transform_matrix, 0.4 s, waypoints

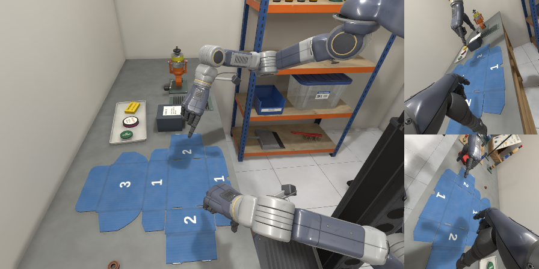R 547 -132 149, 19 -19 -96, 23 96 -14, 72, tips 15 -12 123, 15 105 124, 6 43 75, -10 40 66, -21 39 60. L 452 164 70, 13 -17 -98, -60 77 -21, 72, tips 15 12 123, 15 -105 124, 6 -44 74, -10 -40 66, -21 -39 60. Base. Camera 487 532 616, 4 -79 -61, -100 -6 1
right matrix: -0.955 0.226 0.191 0.547 0.191 0.963 -0.188 -0.132 -0.226 -0.143 -0.963 0.149; gripper: 0.072; thumb: 0.015 -0.012 0.123; index: 0.015 0.105 0.124; middle: 0.006 0.043 0.075; ring: -0.010 0.040 0.066; little: -0.021 0.039 0.060
left matrix: -0.786 -0.605 0.128 0.452 -0.618 0.768 -0.166 0.164 0.002 -0.209 -0.978 0.070; gripper: 0.072; thumb: 0.015 0.012 0.123; index: 0.015 -0.105 0.124; middle: 0.006 -0.044 0.074; ring: -0.010 -0.040 0.066; little: -0.021 -0.039 0.060
base: 0.000 0.000 0.000

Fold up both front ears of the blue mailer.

right matrix: -0.929 0.362 0.075 0.501 0.370 0.909 0.192 -0.172 0.001 0.206 -0.978 0.069; index: 0.015 0.106 0.124; middle: 0.006 0.043 0.074; ring: -0.010 0.041 0.066
left matrix: -0.786 -0.605 0.128 0.452 -0.618 0.768 -0.166 0.164 0.002 -0.210 -0.978 0.070; index: 0.015 -0.106 0.124; middle: 0.006 -0.044 0.075; ring: -0.009 -0.040 0.067; little: -0.021 -0.038 0.060
